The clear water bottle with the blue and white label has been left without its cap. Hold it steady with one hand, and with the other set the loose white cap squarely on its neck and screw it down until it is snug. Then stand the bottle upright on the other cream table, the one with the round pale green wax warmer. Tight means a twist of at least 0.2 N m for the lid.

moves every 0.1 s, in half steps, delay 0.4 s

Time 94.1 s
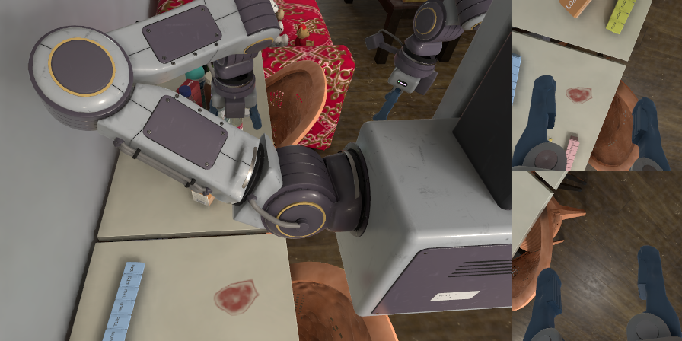C550 R566612384482598502550508586072e631541367 L491611371495599513600504509072e459552322

hold
B501500503
B503501509
B505502519
B508504529
B511505539
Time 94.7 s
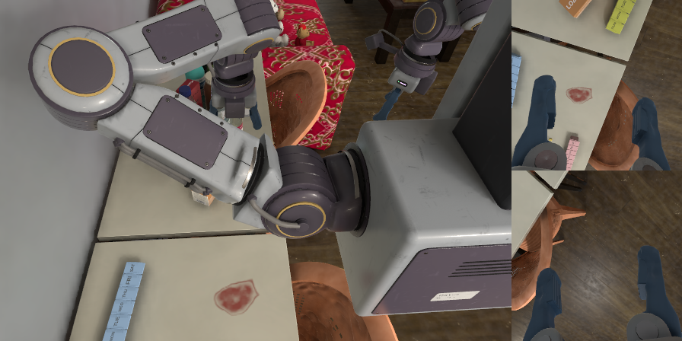C550 R566612384482598502550508586072e631541367 L491611371495599513600504509072e459552322

B514505547
B516506555
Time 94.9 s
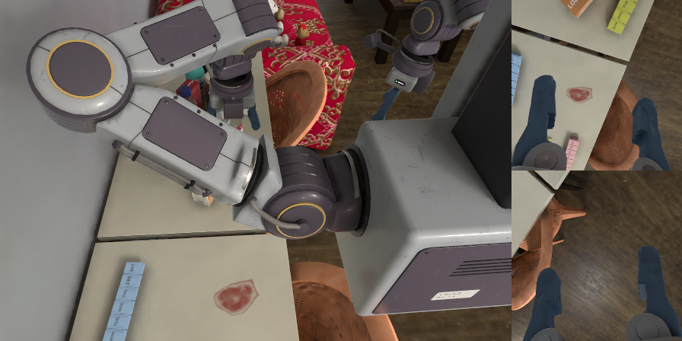C550 R564612385481598501548508588072e629541370 L489611370495599513599504512072e458552320

B517508562
B519509568
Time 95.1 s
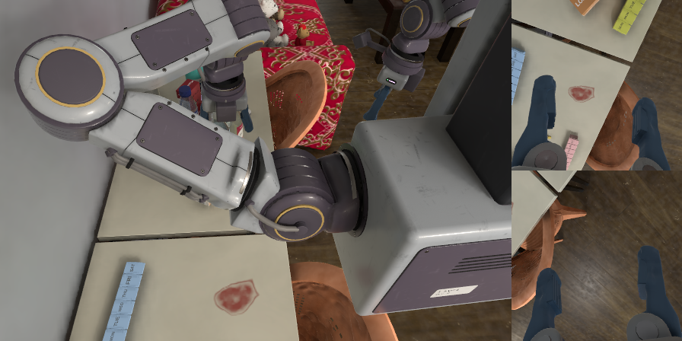C550 R558612387481598500543508590072e624541375 L485611367494599513598504517072e456552316

B520509573
B521509577
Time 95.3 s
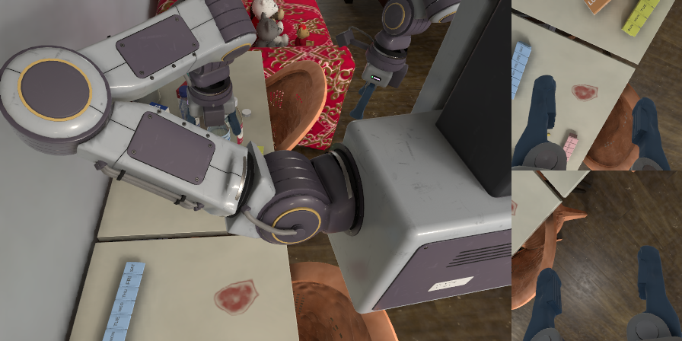C550 R550612389482598499535508593072e617541382 L479611363493599512597504525072e455552310

B522510580
B523511581
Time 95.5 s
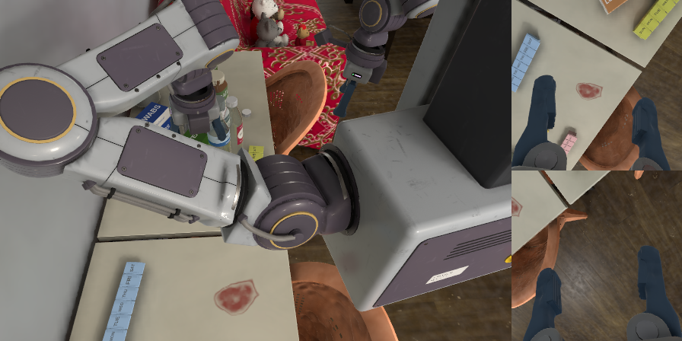C550 R540612390482598497526508596072e607541391 L472611358492599512594504535072e453552302

B523511582
B523510581
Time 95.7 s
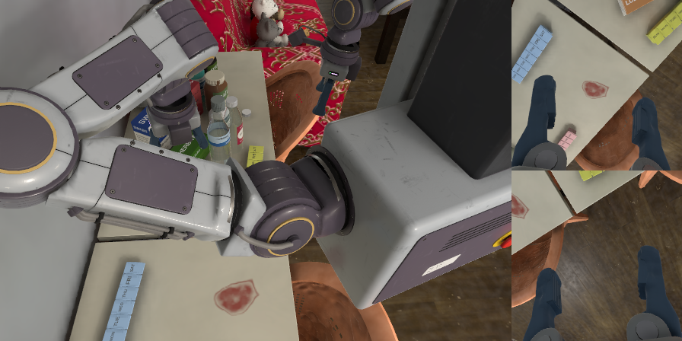C550 R529612391482598495515508599072e595541399 L464611351491599511589504545072e452552293

B522510579
B521510576
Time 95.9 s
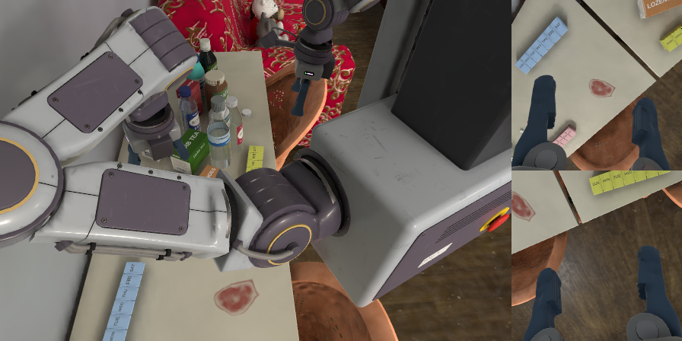C550 R516612390483598493502508600072e581541406 L457611342489599510583504556072e452552284

B520509572
B518508567
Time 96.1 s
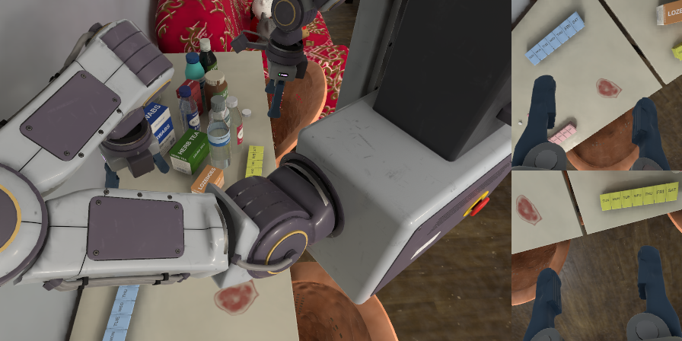C550 R504612387484598491490508599072e566541411 L451611333488599508576504565072e453552274

B517507560
B515506553
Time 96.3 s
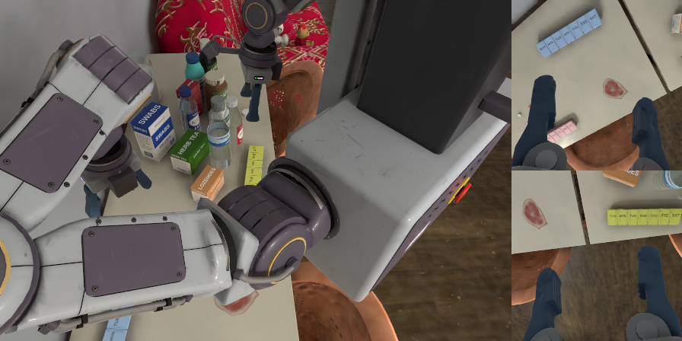C550 R493612384485598489479508597072e552541415 L447611324487599507568504574072e455552266

B513505545
B510504536
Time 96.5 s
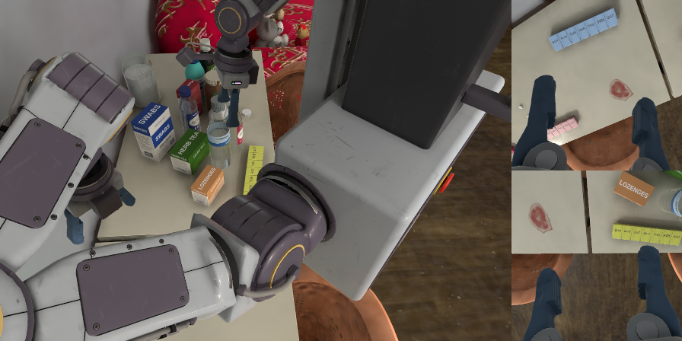C550 R484612380487598487469508595072e539541416 L444611315487599505560504580072e458552258

B507503526
B505502517
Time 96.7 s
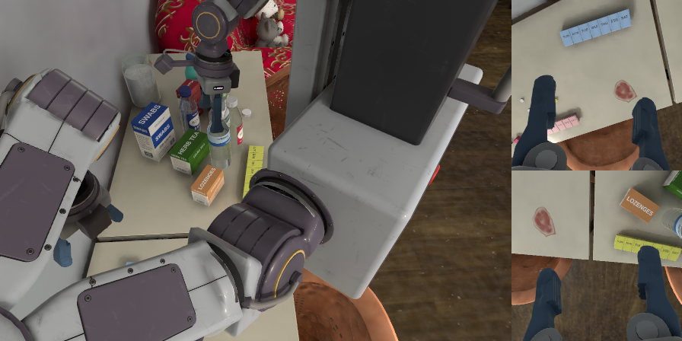C550 R476612375488598486461508592072e529541417 L442611308486599504553504585072e461552253

hold
hold
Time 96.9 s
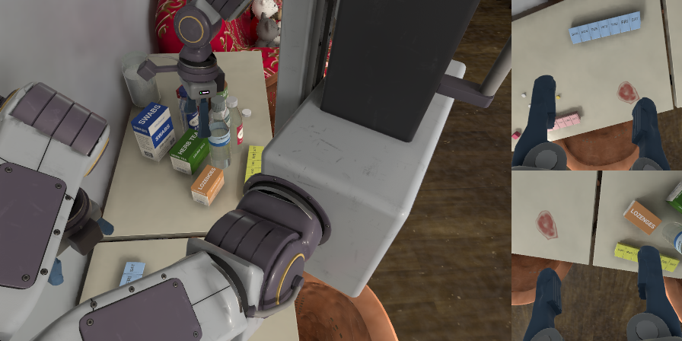C550 R472612372488598486456508590072e522541416 L441611303486599503548504588072e463552249

hold
hold
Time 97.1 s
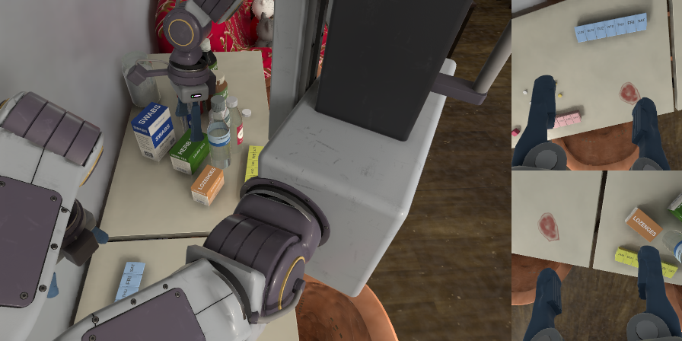C550 R469612371489598485454508588072e518541416 L441611300486599503546504589072e465552247

hold
R505506525504478502500 L502510522505510498500
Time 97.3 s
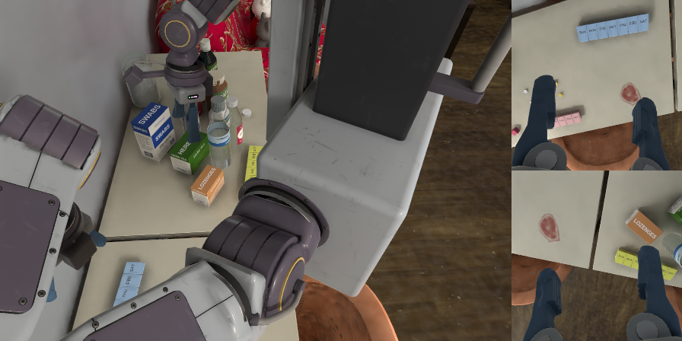C550 R469612371489598485454508588072e518541416 L441611300486599503545504589072e465552247

R512512554506454506500 L505522546513520498500
R519520587511426508500 L507536572520530497500
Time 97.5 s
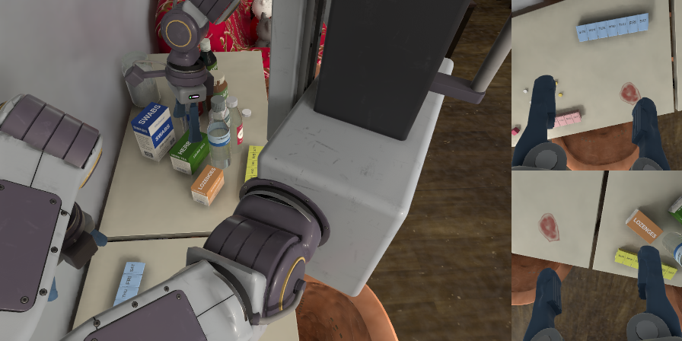C550 R469612371489598485454508588072e518541416 L441611300486599503545504589072e465552247

R524524608513408509500 L511544590525536495500
R526526621515398510500 L513550600529542497500e456526522
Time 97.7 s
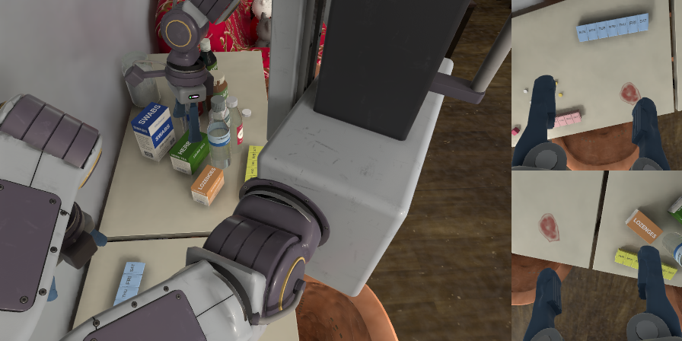C550 R469613371489598485451507587072e518541417 L441611301486599504547503588072e464552247

R528528626515392510500 L516552606532544499500e453532525
R529528629515390510500 L519554610534542500500
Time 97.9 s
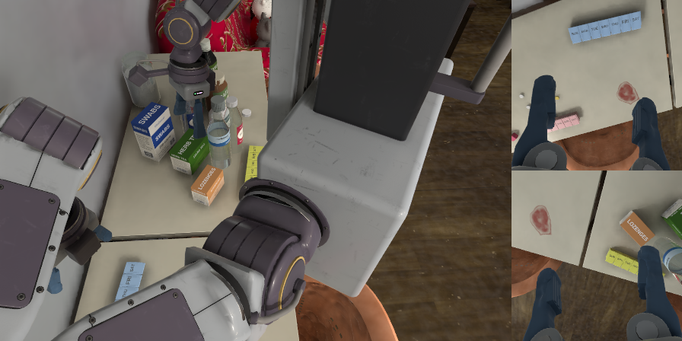C550 R471614378489598486436504576072e521541420 L441614306488599509553499585072e463553248

R529530629513390509500 L521554609536542501500
R529530629514390508500 L522554607537540504500
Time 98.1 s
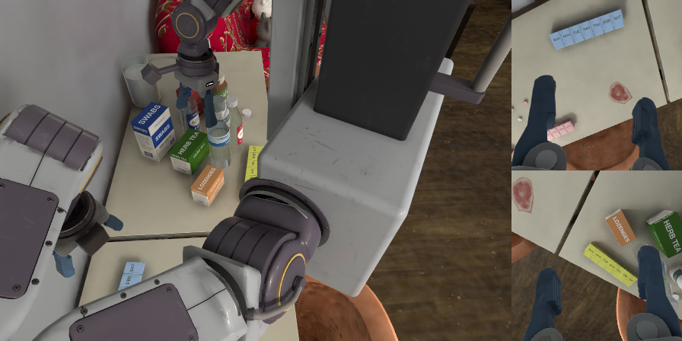C550 R473616388490599487416499555072e526541424 L442618314491598518563492578072e459554251

R529528629514390508500 L525554606538538505500
R527528628514388508500 L525554606540536505500
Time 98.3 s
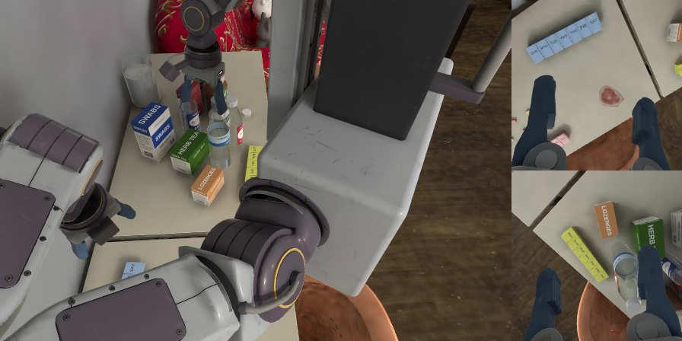C550 R476619398491599488403494525072e531541428 L444623324494596527572485568072e455556253

R527528628512388507500 L528554605542534506500
R527528628512388507500 L530554605541532508500
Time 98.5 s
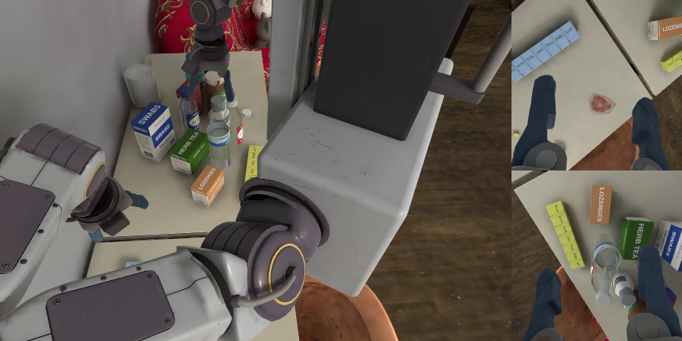C550 R478621409492599489401491493072e535542430 L446628333498593537579479557072e451558257

R529528629512390507482e510510512 L533554604542530511500
R528528630512390507500e502512510 L536552603544528512500
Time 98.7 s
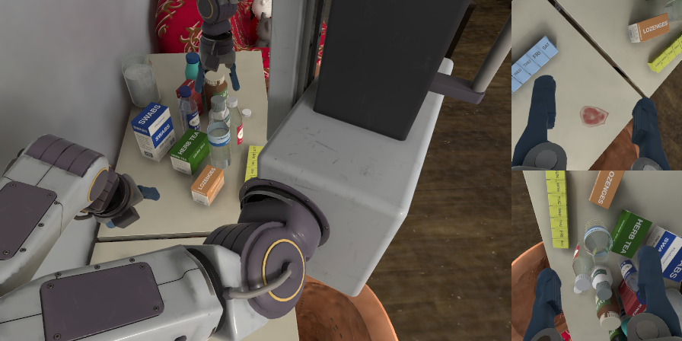C550 R481624420493599490408490461072e538542432 L448632342501588547585475546072e448560262

R528530630512390504500e491512509 L538552599545526513500
R527534628512390504500 L539550598545524513500
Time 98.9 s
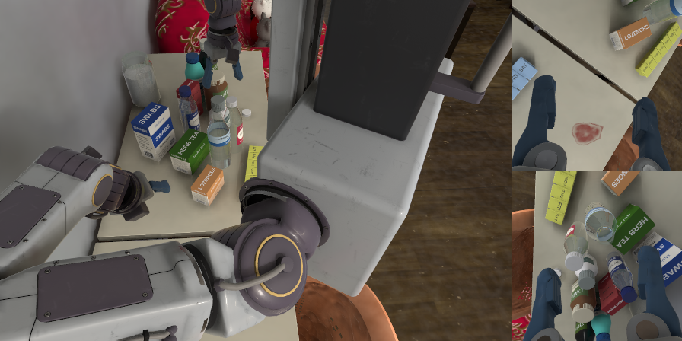C550 R483626430494599491426490434072e539543433 L451637351505583556590472534072e444564267

R526542625512390504500 L540548596545520513500
R525558615511392501500 L539544593546518515500
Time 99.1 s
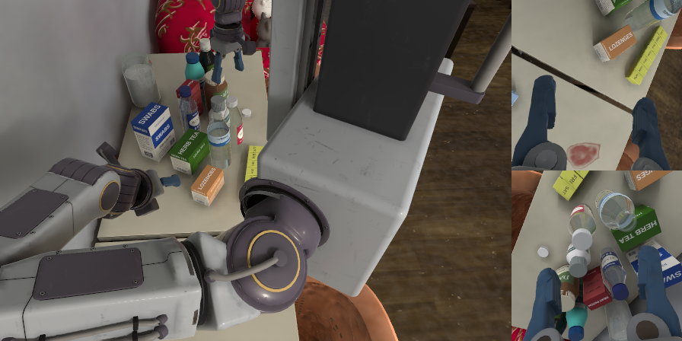C550 R486629441495600492451491413068e540544434 L454642359507576565593471523072e440569272

R522576603511396501500 L541542590546514515500
R518596582509406500500 L538538586548512516500
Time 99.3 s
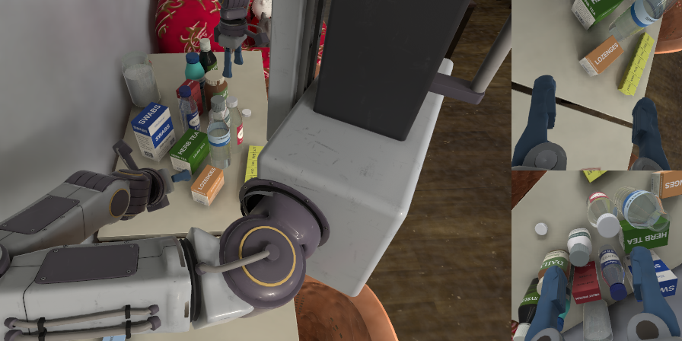C550 R488631452496600493481493402054e539545435 L457646368510567573595472512072e437576278

R513610566506418501500 L540536582546508515500
R510620549506428501500 L539536580545504517500
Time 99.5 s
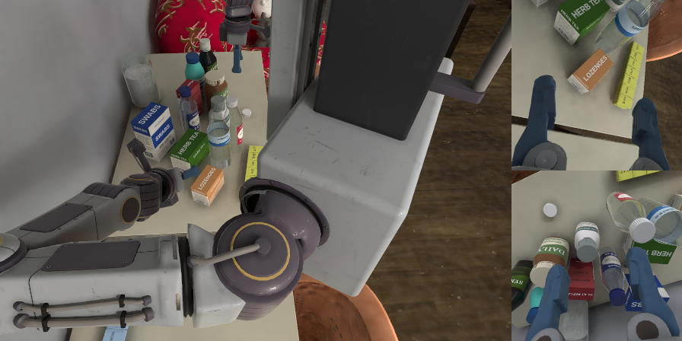C550 R490636462497600495513495401054e536547436 L460650376512558581597475503072e436584284

R509626539506434501500 L538538577545502517500
R507628533506438501500 L537540574544498519500
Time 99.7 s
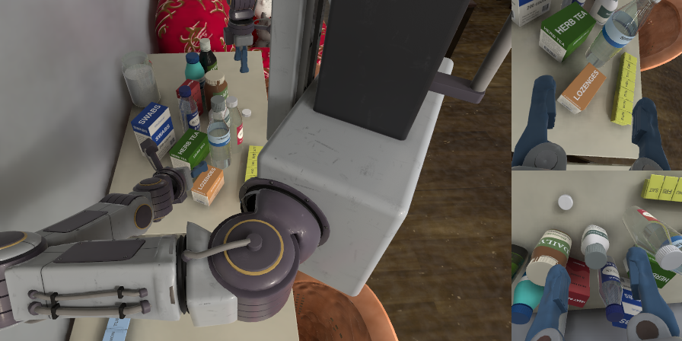C550 R492643469498600496541497409054e532552438 L464653383514548587598479496072e436593289

R506626531504442500500 L536540569542496518500
R504614527504448502500 L531536557537494515500
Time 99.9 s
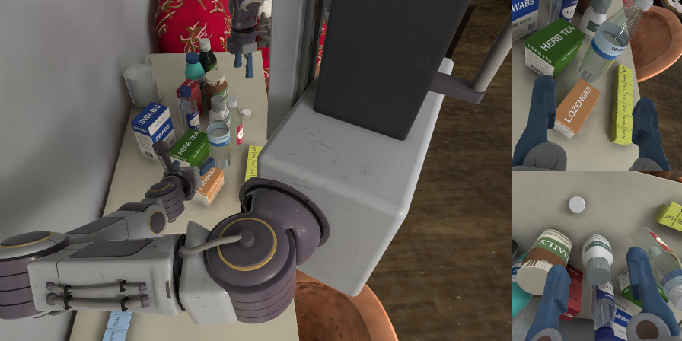C550 R493653474499600497560498420054e528559440 L467656390513537592598484492072e437602295

R503594520504456502500 L526530545529494513500
R501560512504472502500 L516520529
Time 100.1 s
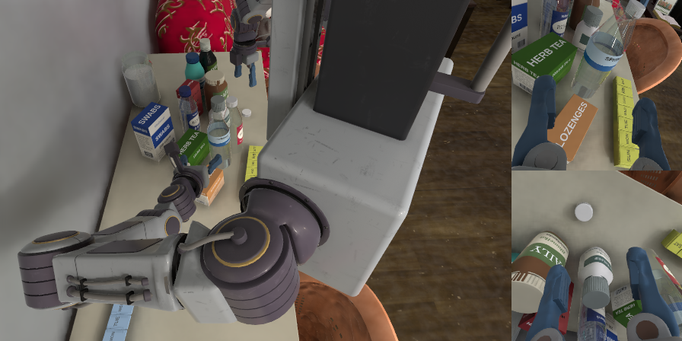C550 R494664477500600498573499432054e524567442 L470660397512525596599490490072e441611300

L508510515511496506500
hold
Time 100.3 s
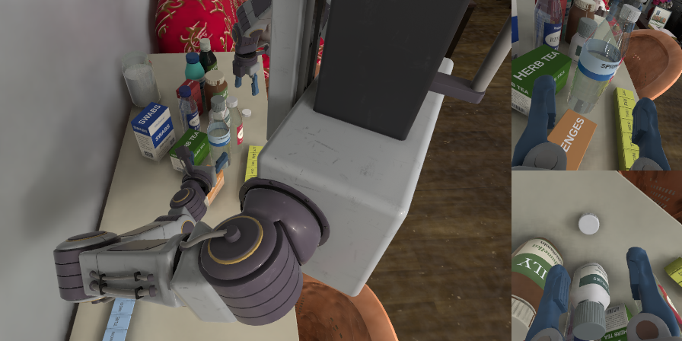C550 R495674480501600499583499445054e521576443 L473663402510515598599495490072e447620305

L500502500502500501500
hold
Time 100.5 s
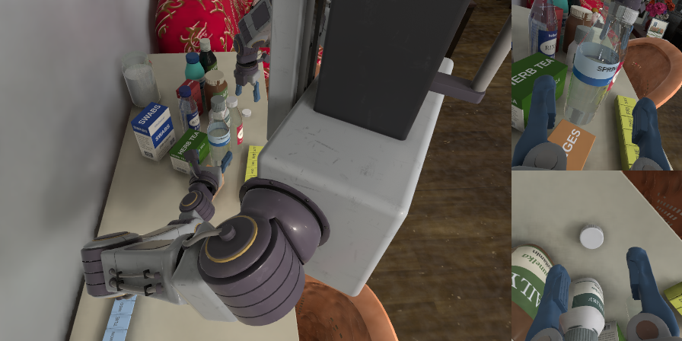C550 R496681481501600499589499454054e520582443 L475665405509509599600499491072e451625308

hold
hold
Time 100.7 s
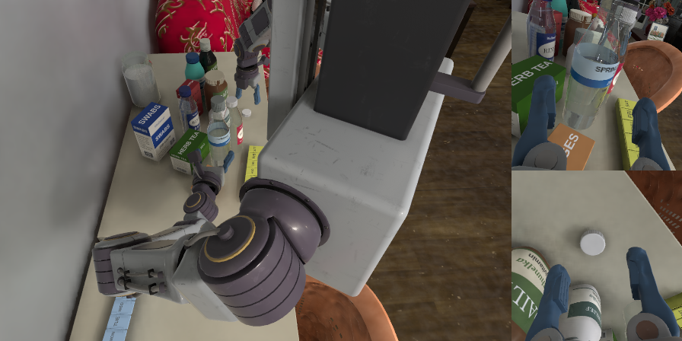C550 R495682481500600500590500455054e520583443 L475666406508507599600500492072e452626309

R496518500 L500504525
R493538501 L500508552
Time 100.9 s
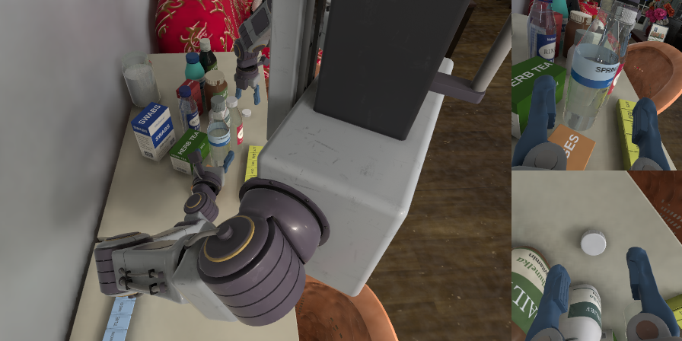C550 R495682481500600500590500455054e520583443 L475666406508507599600500492072e452626309

R493550501 L501510582
R495552502 L502512598
R496550500 L504508595
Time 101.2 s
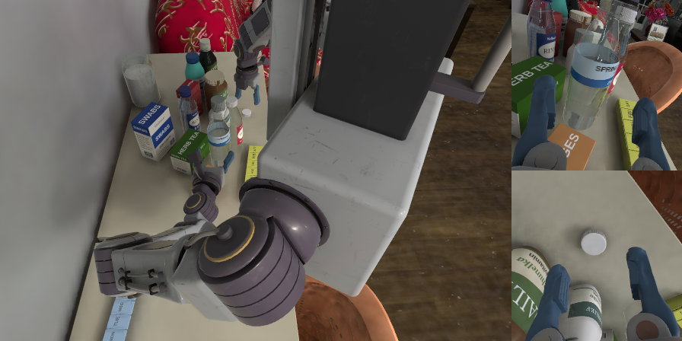C550 R495682481500600500589500455054e520584443 L475666406508507599600500492072e452626309

R497544501 L503506579
R498534499 L503504554
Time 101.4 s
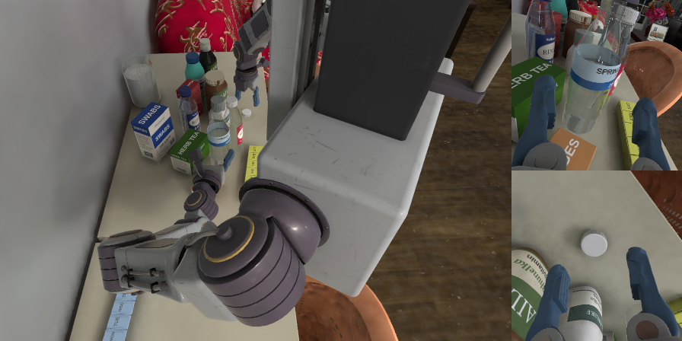C550 R494685481500600500589500455054e519588442 L475667411508507599600500492072e456627314

R498524499 L502504535
R500514500 L501502519
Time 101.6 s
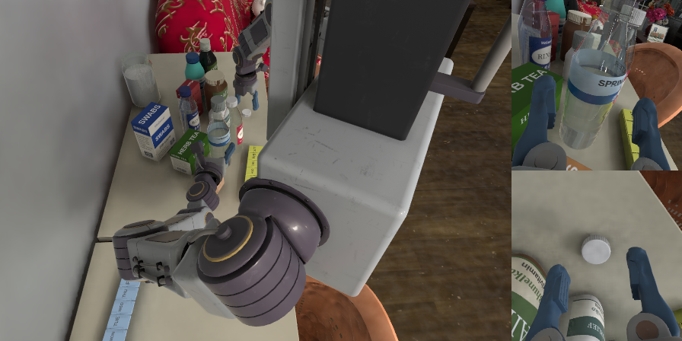C550 R494690481500600500589500455054e519593442 L475668419509506599600500491072e461629320

hold
hold
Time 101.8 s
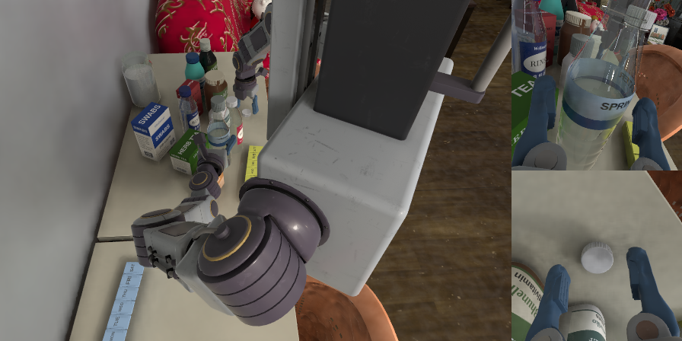C550 R494693481500600500589500455054e519597441 L476668426509506599600500491072e466629324

R500500500500500500460 L500500500500498500460
R500500500500500500460 L500500500500500500460
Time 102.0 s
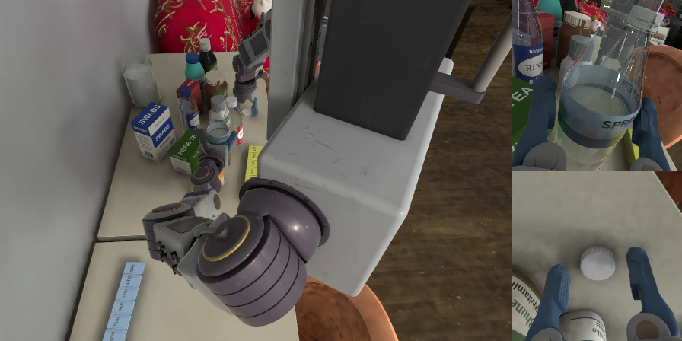C550 R494695481500600500589500455054e519599441 L476668428508507599600500492072e468630326

R500500500500500500460 L500500500500500500460
L500500500500500500460
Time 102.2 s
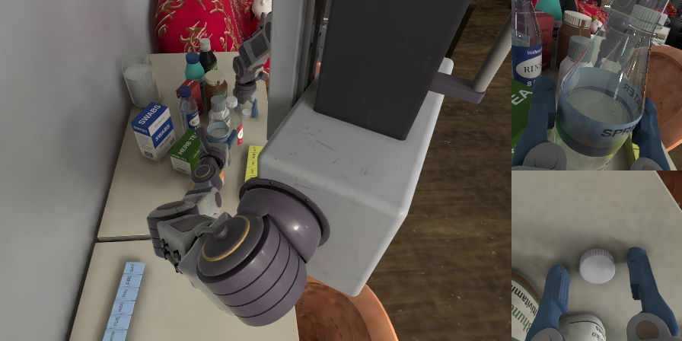C550 R494696481500600500589500455054e519599441 L476668429508507599600500492072e468630326

R500500500500500500460 L498500499500500500490
R500500500500500500461 L498500499500500500490
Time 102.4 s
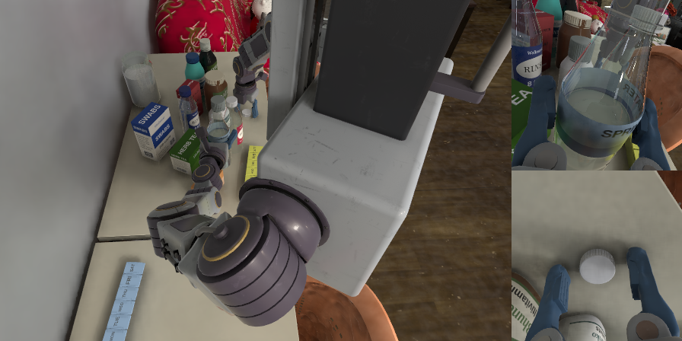C550 R494696481500600500589500455054e519599441 L476668429508507599600500492072e468630326

L498500499500500500490
hold
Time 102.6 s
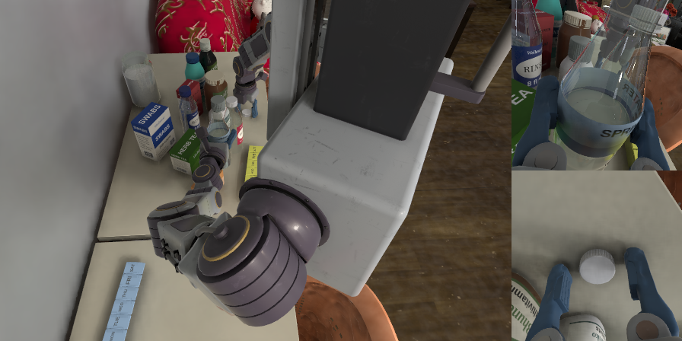C550 R494696481500600500589500455043e519599441 L476668429508507599600500492066e468630326

hold
hold
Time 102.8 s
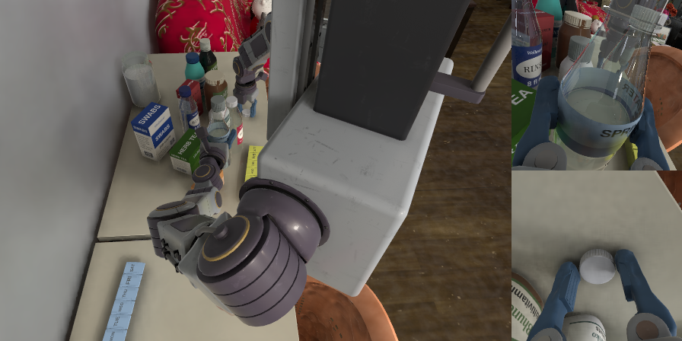C550 R494696481500600500589500455031e519599441 L476668429508507599600500492065e468630326

R500474500500496500500
R500446500500494500500
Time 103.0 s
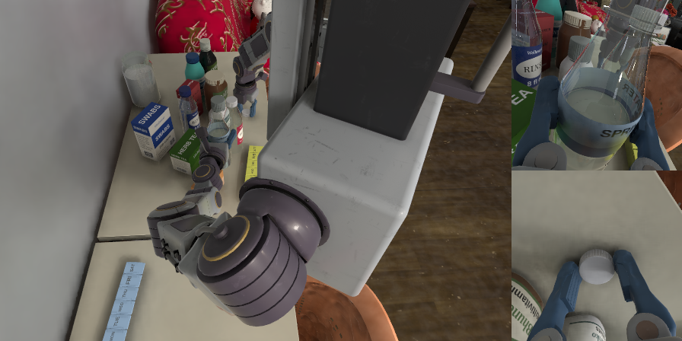C550 R494696481500600500589500455031e519599441 L476668429508507599600500492065e468630326

R497412501500492500500
R499390502498490499500e507396508
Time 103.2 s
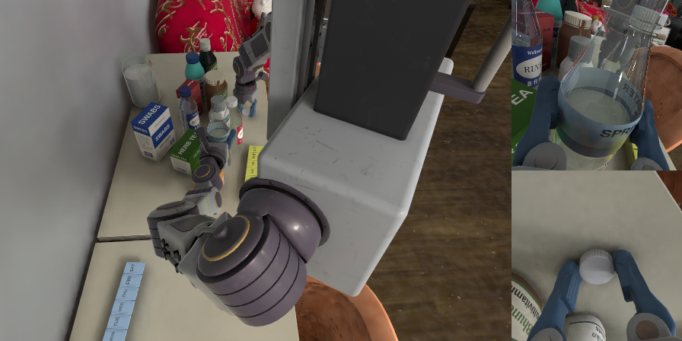C550 R494696481500600500589500455030e519599441 L476668429508507599600500492065e468630326

R500376500498488499500
R501370498498486499500
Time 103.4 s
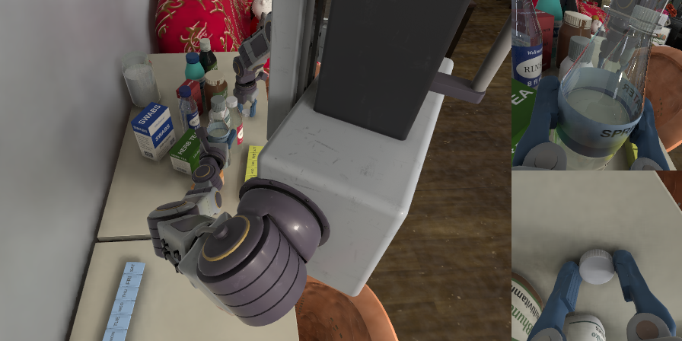C550 R494694481500600500590500456030e519594442 L476668429508506599600500492065e468630326

R500370496498486499500 L500500500
R498372490498484499500
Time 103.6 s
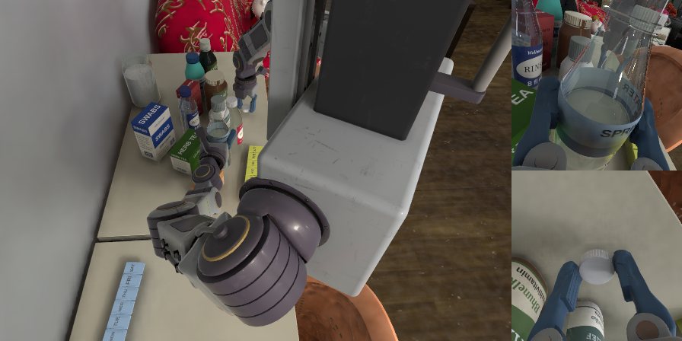C550 R494686481499600501591501458030e519586442 L476668429508507599600500492065e468630326

R493374478499484497500
R488380459499482497500
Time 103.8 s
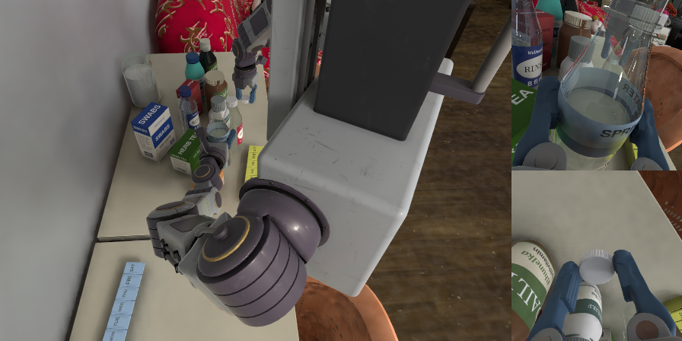C550 R494676481499600501592501462030e521576442 L476668429508507599600500492065e468630326

R480396435499482497500
R475416414496480498500e509420448
